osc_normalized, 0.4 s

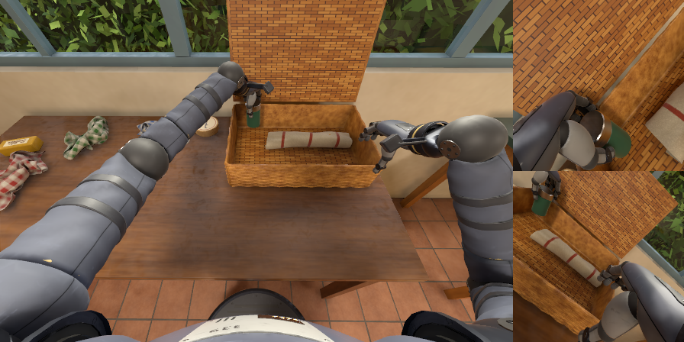R 486 -305 202, 18 1 -98, 98 8 18, 85, tips 15 -3 124, 21 97 125, 4 97 125, -13 97 121, -28 97 106. L 765 11 148, 13 -4 -99, -93 34 -14, 48, tips 16 -14 125, 21 -76 126, 4 -76 125, -13 -70 122, -27 -72 109. Base. Head 0 52. Camera 126 0 583, 62 0 -79, 0 -100 0

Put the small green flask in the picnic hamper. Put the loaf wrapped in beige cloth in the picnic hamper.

[0.000, 0.000, 0.000, 0.000, 0.000, 0.000, -0.78, 0.000, 0.000, 0.000, 0.000, 0.000, 0.000, 0.000, 0.000, 0.000, 0.000, 0.000, 0.000, 0.000, 0.000, 0.000, 0.006, 0.004, -0.076, 0.000, 0.000, 0.000, 0.31, 0.000, 0.000, 0.000, 0.000, 0.000, 0.000, 0.000, 0.000, 0.000, 0.000, 0.000, 0.000, 0.000, 0.000, 0.000, 0.000, 0.000, 0.000, 0.000, 0.000]
